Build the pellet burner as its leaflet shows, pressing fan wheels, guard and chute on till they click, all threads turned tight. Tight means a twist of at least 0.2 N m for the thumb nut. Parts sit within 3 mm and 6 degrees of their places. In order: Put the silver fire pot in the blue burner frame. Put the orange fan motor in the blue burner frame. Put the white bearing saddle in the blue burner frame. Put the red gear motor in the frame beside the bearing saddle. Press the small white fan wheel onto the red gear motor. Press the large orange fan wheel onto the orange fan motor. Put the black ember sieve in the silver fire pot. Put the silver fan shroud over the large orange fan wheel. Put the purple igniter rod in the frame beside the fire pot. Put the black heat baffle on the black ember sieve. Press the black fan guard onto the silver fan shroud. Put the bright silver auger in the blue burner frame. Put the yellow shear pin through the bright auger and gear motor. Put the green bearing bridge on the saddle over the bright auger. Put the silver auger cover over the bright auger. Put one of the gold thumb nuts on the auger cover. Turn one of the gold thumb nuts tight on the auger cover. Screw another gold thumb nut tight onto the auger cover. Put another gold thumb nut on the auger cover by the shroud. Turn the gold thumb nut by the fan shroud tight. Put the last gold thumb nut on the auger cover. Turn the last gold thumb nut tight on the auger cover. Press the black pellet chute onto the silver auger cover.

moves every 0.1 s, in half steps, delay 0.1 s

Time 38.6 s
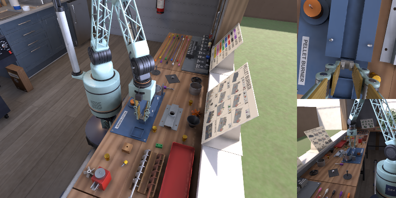C541 R496685424500600501596500471031e452511488

hold
hold
R500504500498500499539
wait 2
R501502498
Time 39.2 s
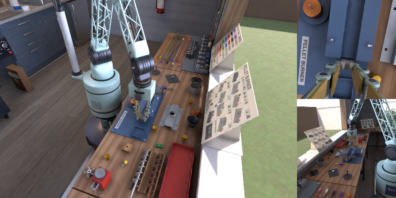C541 R495685424500600500596500471034e452511488

hold
hold
hold
hold
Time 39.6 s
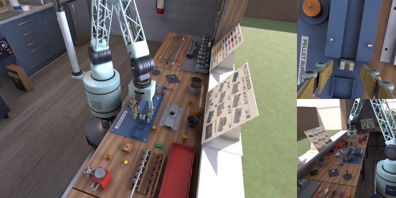C541 R496685424500600500596500471070e452511488

R498490499
R499472497
R493460488
R487464472
R475474447502502501500
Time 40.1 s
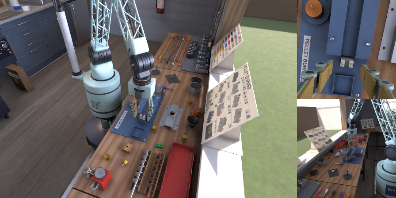C541 R495680423501600499596499471070e450509491

R464478418502504501500
R452482395
R448484385499504502500
R446484379499506502500
